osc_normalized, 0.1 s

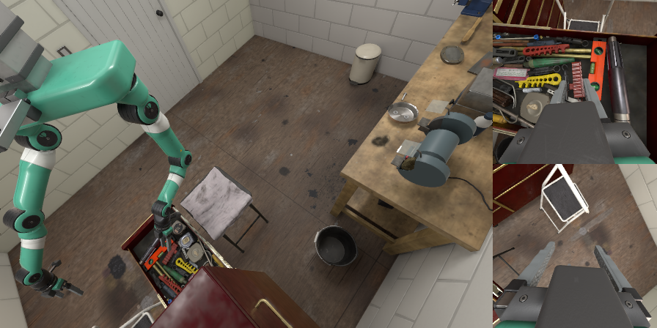R 488 -449 169, 31 -16 -94, -3 -99 16, 80. L 347 2 132, 49 -34 -80, -59 -80 -2, 33. Base. Camera 554 589 1106, -50 -12 -86, 13 97 -21

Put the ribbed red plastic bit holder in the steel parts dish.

[0.000, 0.000, 0.000, 0.000, 0.000, 0.000, -1.00, 0.019, -0.018, -0.024, 0.012, 0.029, 0.000, 0.18, 0.000, 0.000, 0.000]
